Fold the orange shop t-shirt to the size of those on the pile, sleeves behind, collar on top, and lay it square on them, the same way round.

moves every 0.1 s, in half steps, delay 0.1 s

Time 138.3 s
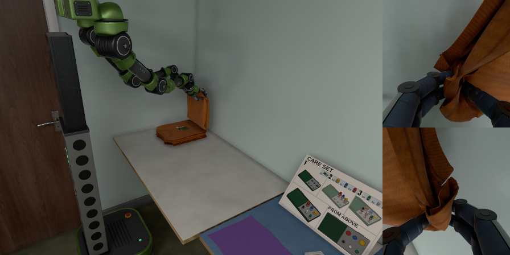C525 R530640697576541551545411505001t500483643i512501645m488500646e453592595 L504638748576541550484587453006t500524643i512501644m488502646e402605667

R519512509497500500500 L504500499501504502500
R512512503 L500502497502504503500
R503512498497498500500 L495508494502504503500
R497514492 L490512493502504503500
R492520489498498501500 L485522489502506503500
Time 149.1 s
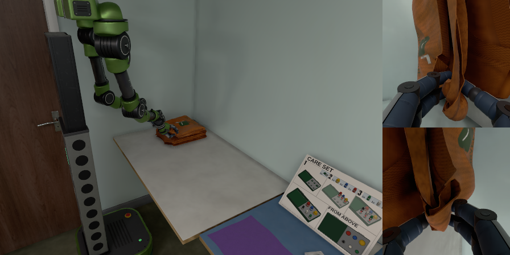C525 R477701664569548555537412530001t500483643i512501645m488500646e426620565 L444701710585548521453588489005t500524643i512501645m488502645e363626632

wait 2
Rt500522490i500483490m500480488 Lt500477491i500517490m500518489
R499496496t500511496i500497496m500495495 L498496497t500487496i500502497m500503496
Rt500490502i500522502m500521501 Lt500505501i500477502m500475502
R498496497t500476503i500533502m500535501 L498494497t500517502i500462502m500461501
R498494497t500472503i500532502m500534501 L498494497t500521503i500464502m500464501
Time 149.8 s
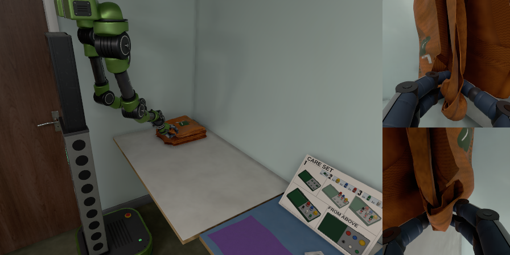C525 R477701664569547555537412530004t500483643i512506645m488503646e426620564 L444701710585547521454588489009t500523643i512497645m488497646e363626631

R498494497t500480501i500526500m500527500 L496494495t500517501i500472500m500472499
R496494495t500492500i500514499m500515499 Lt500507500i500487499m500486499
L496496495t500501500m500494500
R496496495 L496496495i500499500
hold
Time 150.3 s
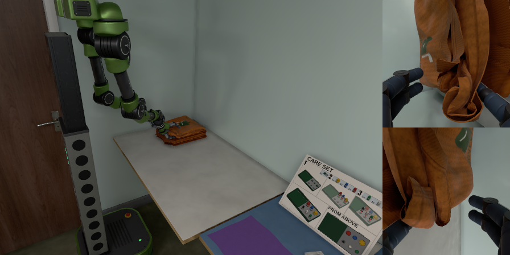C525 R477700664569547555537412530066t500458645i512540647m488540647e425620563 L444700710585547521454588489066t500543645i512459646m488459646e363626631

R495496496 L498494497
Rt500501500 L498494497
R496494495 L496494495
R496494495
L496496495
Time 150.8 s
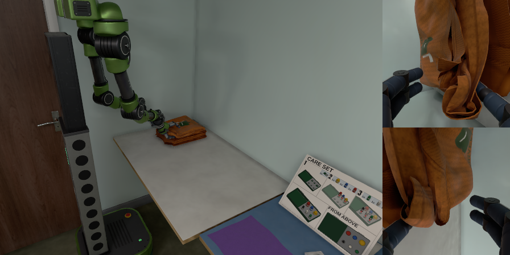C525 R476700664569547555537412530067t500458646i512541646m488541647e425621563 L443700709585547521454588489066t500542646i512459647m488459647e362626630

R498496497 L498494497
L498496497
hold
R498498497
hold
hold
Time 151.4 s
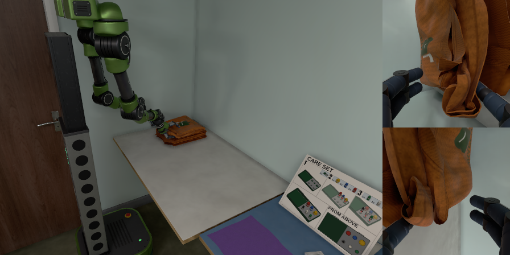C525 R476699663569547555537412530066t500458646i512541646m488541647e425621562 L443699709585547521454588489066t500542646i512459647m488459647e362626630

hold
hold
hold
R500500500
hold
R500498500
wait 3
R496500495 L496498495
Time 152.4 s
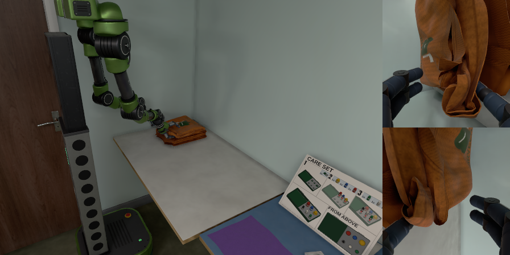C525 R476699664569547555537412530066t500458646i512541646m488541647e425621562 L443699709585547521454588489066t500542646i512459647m488459647e362626630

R493500493 L493500493
R487500489 L487500489
R482500486 L483500487
R478500484 L478500484
R476500483 L476502483
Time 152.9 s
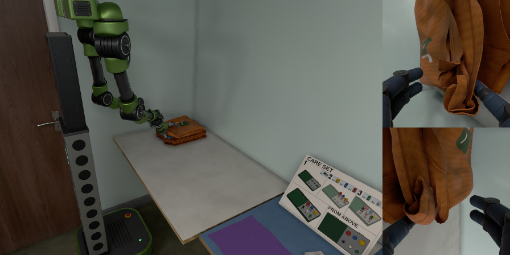C525 R474700662569547555537412530066t500458646i512541646m488541647e424621561 L441700708585547521454588490066t500542646i512459647m488459647e361626628

R474502482 L474502484
R476502483 L476502483
R476502483 L474502482
R474502482 L474502482
R474502482 L474500482
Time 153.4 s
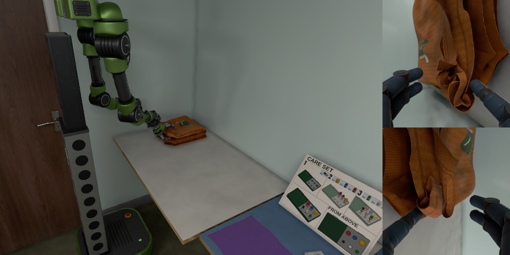C525 R469700659569547555537412530066t500458646i512541646m488541647e422623557 L436700705585547521454588489066t500542646i512459647m488459647e359626624

R474502482 L474502482
R474502482 L474502482
R476502483 L476502483
R477504485 L476502483
R478504486 L478502486
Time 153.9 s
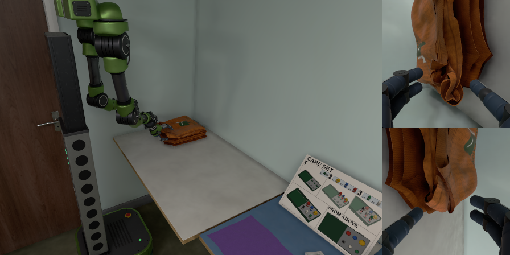C525 R463701656569547555537412530066t500458646i512541646m488541647e420624553 L430701701585547521454588489066t500542646i512459647m488459647e356626619

R481502487 L481502487
R485500489 L485502489
hold
hold
hold
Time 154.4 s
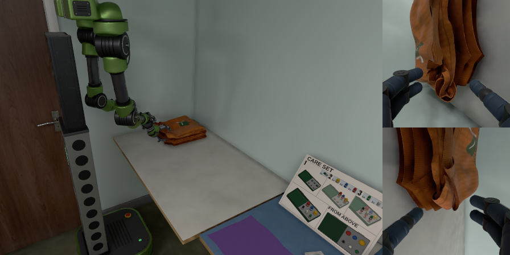C525 R460702654569547555537412530066t500458646i512541646m488541647e419624550 L427702699585547521454588489066t500542646i512459647m488459647e355626617

hold
R500496490 L502494496500500503500t500503500i500496500m500497500
R500490483500500503500 L504488495497500507500t500510500i500490500m500491500
R502484472498500504500 L510482493497500512500
R503480463496500505500 L513480493496500518500
R504474458496500505500 L516476491494498522500
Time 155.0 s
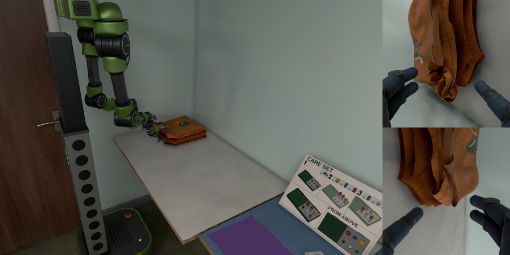C525 R460701652569548554538412530066t500458646i512541646m488541647e419625548 L428701699584551521451586488080t500549646i512452647m488452647e355626617

R505472452496500505500 L519474492493498525500
R505470449496500505500 L519474492493498525500
R505470449496500505500 L519476492494498526500
R505470449496500505500 L517480490493498527500
R505470449496500505500 L520482490493498527500m500499500
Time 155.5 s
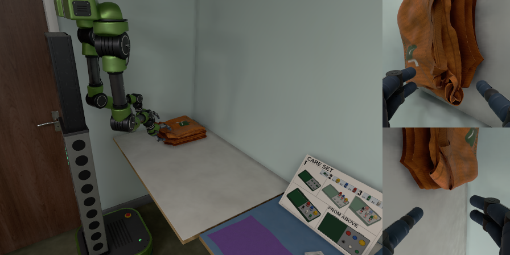C525 R461695641566553553542415533066t500458646i512541646m488541647e418626537 L432696697572567519435575484085t500552646i512450647m488450647e355626619

R504470448496500505500 L520486490493498527500
R505470449495500504500 L520490490493498527500
R505470449494500505500 L520494490492500526500
R504470450495500506500 L520498490492500526500
R504470450495500506500 L519502492493498527500
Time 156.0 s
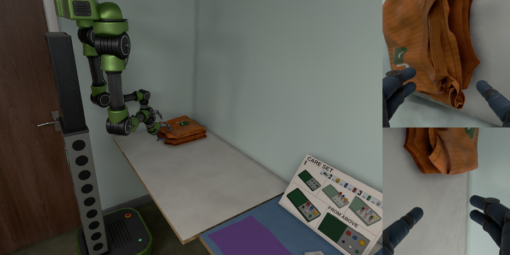C525 R462689632564557551544418536066t500458646i512541646m488541647e416626527 L435694696559579516424561479085t500552646i512450647m488449647e360626626

R504472448496500505500 L519504492494498526500
R505470449496500505500 L520506490493498527500
R505470449496502505500 L520508490492498526500
R503472453496502505500 L519510492493498525500
R503474456495500504500 L517510493494500522500
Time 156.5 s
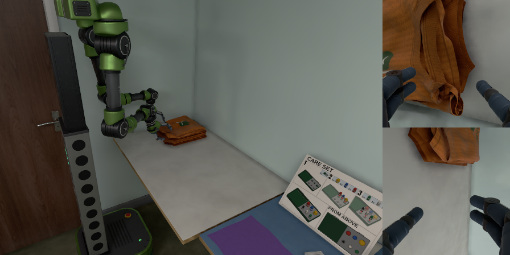C525 R464683621561562549548422539066t500458646i512541646m488541647e413625519 L439696694540591512413542475085t500552646i512450647m488449647e368626633

R503480463497500502500 L513508493494500519500
R502484472497500502500 L509506496496500515500
R500490483 L505504496
R499494491
hold
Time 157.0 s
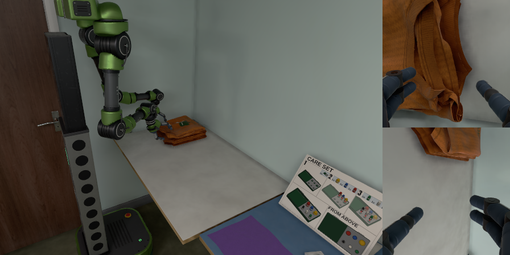C525 R464679615560565548550424541066t500458646i512541646m488541647e411624514 L442698693530595509409531474085t500552646i512450647m488449647e375624638

L499498498
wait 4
L499500498
R497500500 L497500500
hold
hold
hold
L490498510
L481498521
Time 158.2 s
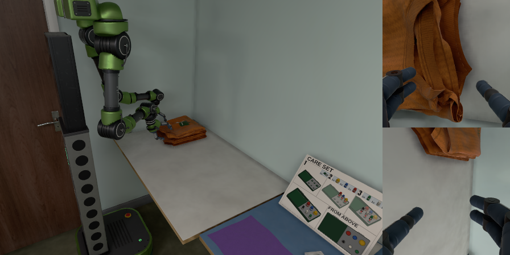C525 R464679615560564548550424541066t500458646i512541646m488541647e411624514 L442698693530595509409531474085t500552646i512450647m488449647e376624639

L474498529
L472498530
L477500526
L480504524
L484512519
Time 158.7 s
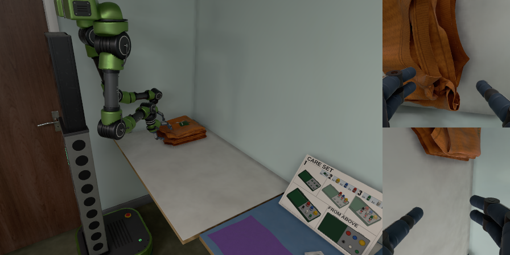C525 R464679615560565548550424541066t500458646i512541646m488541647e411624514 L437698699530595509409531474085t500552646i512450647m488449647e375624640

L484518516
L488522514
L488522511
L490522510
L491520509
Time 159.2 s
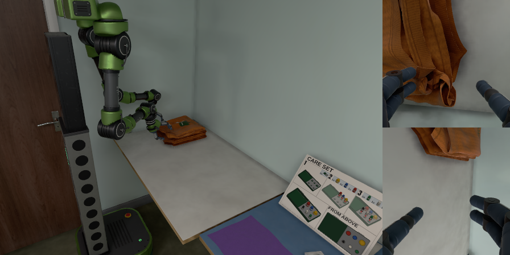C525 R464679615560565548550424541066t500458646i512541646m488541647e411624514 L435701702530595509409531474085t500552646i512450647m488449647e375623642

L490518507
L490514507
L490512507
L489510508
L487508509
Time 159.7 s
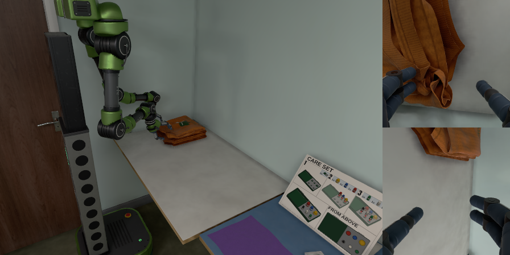C525 R464679615560565548550424541066t500458646i512541646m488541647e411624514 L433705704530595509409531474085t500552646i512450647m488449647e376623643

L487504512
L487502512
L487500512
L487500512
L487500512
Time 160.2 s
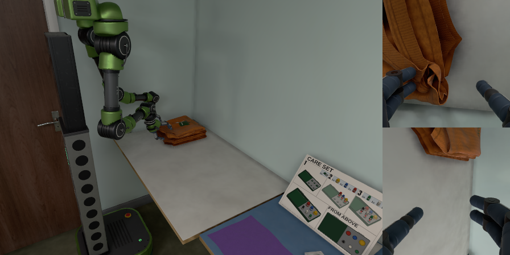C525 R464679615560565548550424541066t500458646i512541646m488541647e411624514 L430707707530595509409531474086t500552646i512449647m488449647e376623644

L487498509
L489498508
L492498506
hold
hold
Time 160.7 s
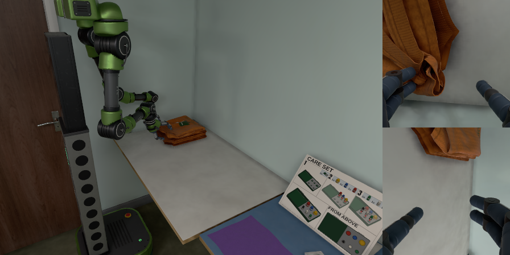C525 R464679615560565548550424541066t500458646i512541646m488541647e411624514 L428707709530595509409531474086t500552646i512449647m488449647e375623645

hold
hold
L496492501
L493486500
L490478500
L490474497
